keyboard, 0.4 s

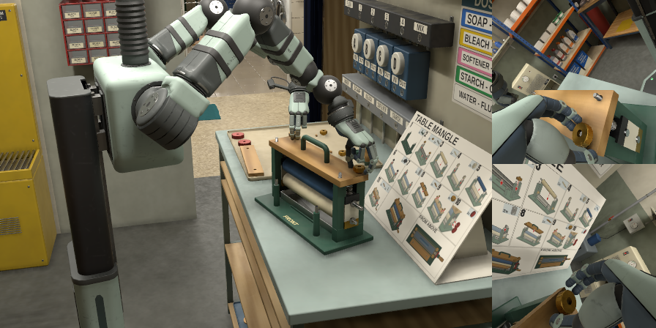R 256 545 1307, -2 100 -2, 68 -1 -73, 37, tips 13 14 104, 21 64 105, 5 64 105, -8 35 52. L 120 548 1573, -2 100 -4, 6 4 100, 37, tips 12 -15 104, 20 -64 105, 5 -64 105, -8 -34 55. Base. Camera 1605, -1 38 93, 100 3 0

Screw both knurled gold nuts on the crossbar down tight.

R> a1 x1 thumb 0 1 0 ring 0 0 1
